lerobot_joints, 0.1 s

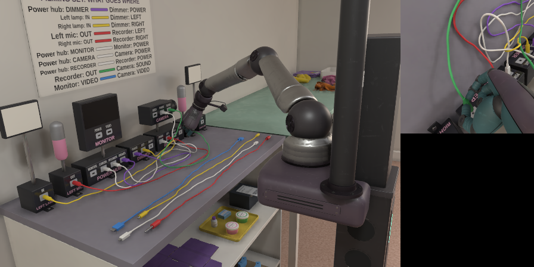R joints 46 68 31 50 -6 49 -143, 697 -350 49, 56 -44 -70, 1 85 -53, 2, tips 18 34 106, 19 57 108, 6 45 63, -10 43 56, -22 42 51. Torso joints 622. Base. Camera -188 905 519, 53 -80 -30, -84 -54 -5
{"j1.pos": 46.0, "j2.pos": 68.0, "j3.pos": 31.1, "j4.pos": 49.6, "j5.pos": -6.2, "j6.pos": 48.5, "j7.pos": -143.5, "grip.pos": 2, "thumb_x.pos": 17.5, "thumb_y.pos": 34.2, "thumb_z.pos": 106.3, "index_x.pos": 18.6, "index_y.pos": 56.8, "index_z.pos": 107.8, "middle_x.pos": 6.4, "middle_y.pos": 45.1, "middle_z.pos": 62.5, "ring_x.pos": -10.0, "ring_y.pos": 43.1, "ring_z.pos": 55.8, "little_x.pos": -21.8, "little_y.pos": 42.0, "little_z.pos": 50.8, "t1.pos": 622.4, "forward.pos": 0.0, "left.pos": 0.0, "turn_left.pos": 0.0}

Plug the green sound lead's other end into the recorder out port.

{"j1.pos": 43.9, "j2.pos": 71.0, "j3.pos": 30.7, "j4.pos": 45.0, "j5.pos": -6.8, "j6.pos": 49.8, "j7.pos": -143.7, "grip.pos": 0, "thumb_x.pos": 17.7, "thumb_y.pos": 39.3, "thumb_z.pos": 104.2, "index_x.pos": 19.6, "index_y.pos": 51.8, "index_z.pos": 104.8, "middle_x.pos": 6.4, "middle_y.pos": 45.2, "middle_z.pos": 62.4, "ring_x.pos": -10.4, "ring_y.pos": 42.6, "ring_z.pos": 55.8, "little_x.pos": -21.4, "little_y.pos": 41.9, "little_z.pos": 51.0, "t1.pos": 622.5, "forward.pos": 0.2, "left.pos": 0.0, "turn_left.pos": 0.0}
